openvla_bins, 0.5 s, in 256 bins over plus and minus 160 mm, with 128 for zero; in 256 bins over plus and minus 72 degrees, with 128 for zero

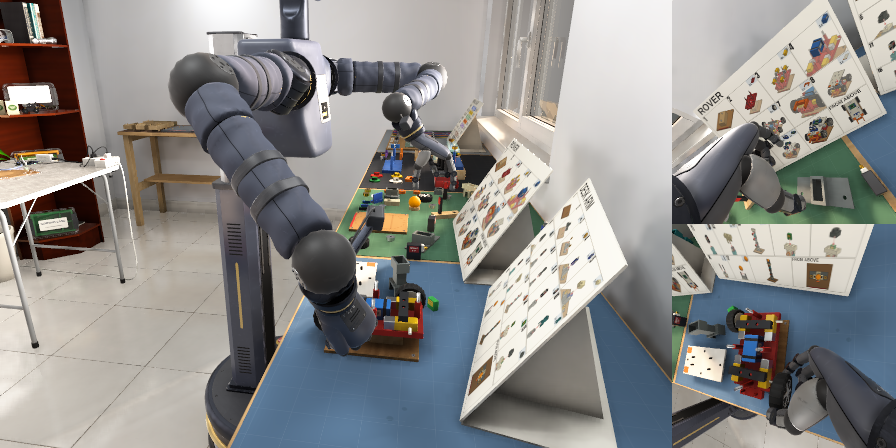R -4 143 716, -37 20 91, 71 69 14, 32, tips 16 15 124, 15 78 125, 6 45 63, -10 43 56, -22 42 51. L 255 -100 1185, 0 94 33, -100 -3 8, 53, tips 15 0 124, 15 -93 125, 6 -44 74, -10 -40 66, -22 -39 59. Base. Camera 1216, 0 -94 -33

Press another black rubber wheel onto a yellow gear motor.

127 151 141 131 132 130 44 128 128 128 128 128 128 128 128 128 128 128 128 128 128 128 128 128 128 128 128 128 142 128 128 128 128 128 128 128 128 128 128 128 128 128 128 128 128 128 128
